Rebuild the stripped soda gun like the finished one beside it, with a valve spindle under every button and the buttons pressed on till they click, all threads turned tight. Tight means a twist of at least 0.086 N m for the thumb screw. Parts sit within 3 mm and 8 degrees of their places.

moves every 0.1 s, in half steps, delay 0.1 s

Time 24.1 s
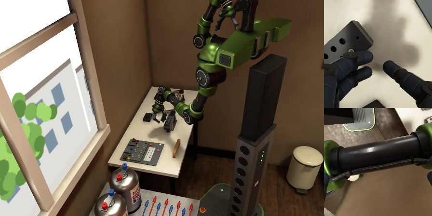C535 R595660677500600500429500571126t500425646i512574647m488574647e561686707 L480822663509600499414507449013t500515645i512485646m488486646e537764600

L387516421
L387524421500498502500
L390536425500498502500
L394546426500498502500
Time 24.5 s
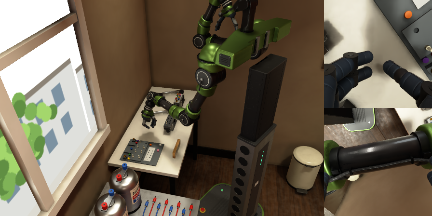C535 R594660677500600500429500571126t500425646i512574647m488574647e561686707 L463825652510600499415508448013t500515645i512485646m488486646e530764597

L404550432
L414550439500498502500
L439548456
L462544473499498502500
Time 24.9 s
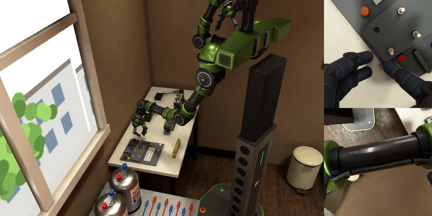C535 R594660677500600500429500571126t500425646i512574647m488574647e561686707 L445834640509600499416508447013t500515645i512485646m488486646e522761596

L484530487
L497514495
hold
hold
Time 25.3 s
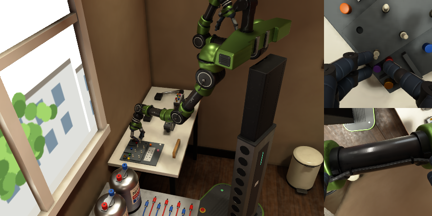C535 R594660677500600500429500571126t500425646i512574647m488574647e561686706 L441839637509600499416507446013t500515645i512485646m488486646e518759597

hold
hold
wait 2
L502498501
hold
